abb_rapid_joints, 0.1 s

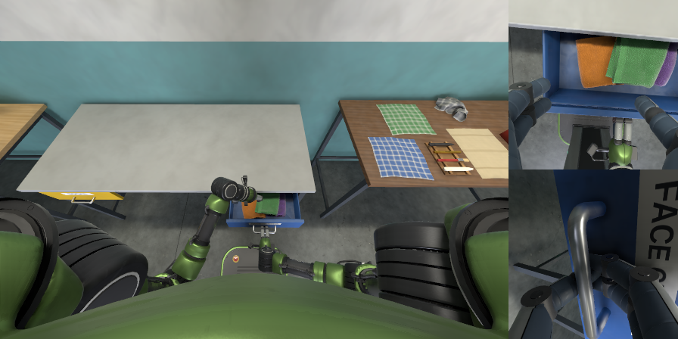R joints -75 -23 84 -24 -58 88, 285 -55 682, 87 -1 -48, 48 0 87, 0, tips 0 -1 142, 12 -2 143, -12 -3 143. L joints -24 -14 122 33 -83 113, 374 32 885, 17 0 -99, -1 -100 0, 89, tips 0 54 145, 12 -53 147, -12 -53 147. Torso joints 668. Base. Head 0 60. Camera 97 0 1657, 50 0 -87, 0 -100 0
T_ROB_R: MoveAbsJ [-75.3,-22.6,83.9,-24.2,-58.4,88.0], vmax, fine, tool0;
T_ROB_R: g_MoveTo 0.0;
T_ROB_R: Set_thumb [0.0,-0.9,142.0];
T_ROB_R: Set_index [11.5,-2.5,142.7];
T_ROB_R: Set_middle [-11.5,-2.6,142.9];
T_ROB_L: MoveAbsJ [-24.5,-14.1,121.8,32.8,-82.6,113.4], vmax, fine, tool0;
T_ROB_L: g_MoveTo 89.1;
T_ROB_L: Set_thumb [0.0,53.7,145.4];
T_ROB_L: Set_index [11.5,-52.5,146.7];
T_ROB_L: Set_middle [-11.5,-52.6,146.7];
Set_torso [667.8];
Set_base [0.0,0.0,0.0];
Set_head [0.0,60.0];

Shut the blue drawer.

T_ROB_R: MoveAbsJ [-72.0,-21.5,81.9,-27.9,-56.2,87.3], vmax, fine, tool0;
T_ROB_R: Set_thumb [0.0,16.1,132.0];
T_ROB_R: Set_index [11.5,-11.0,137.2];
T_ROB_R: Set_middle [-11.5,-12.1,137.4];
T_ROB_L: MoveAbsJ [-20.7,-16.5,124.6,33.8,-83.7,109.6], vmax, fine, tool0;
T_ROB_L: g_MoveTo 89.4;
T_ROB_L: Set_thumb [0.0,53.1,145.3];
T_ROB_L: Set_index [11.5,-53.2,146.6];
T_ROB_L: Set_middle [-11.5,-52.7,146.5];
Set_base [-0.1,-0.1,0.0];
